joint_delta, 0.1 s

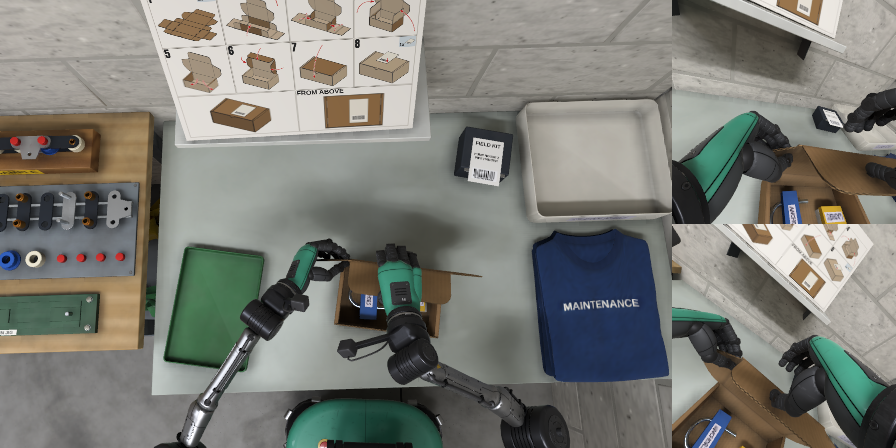R joints 69 12 -51 97 17 -89 48, 596 23 270, 31 4 -95, 94 10 32, 39, tips 16 20 123, 21 74 126, 4 74 126, -13 74 122, -28 77 109. L joints 50 42 -39 95 65 -43 59, 624 101 196, 13 -81 -57, -99 -15 0, 0, tips 16 -41 122, 21 -52 122, 4 -56 124, -13 -59 122, -28 -61 109. Torso joints 269. Base. Camera 494 112 1211, 20 1 -98, 3 -100 0

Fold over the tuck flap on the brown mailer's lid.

R480506490505488514507519t499482500i500505500m500505500r500505500l500504500 L503498500495498497502500t504474487i499508496m500504498r500503499l501502500
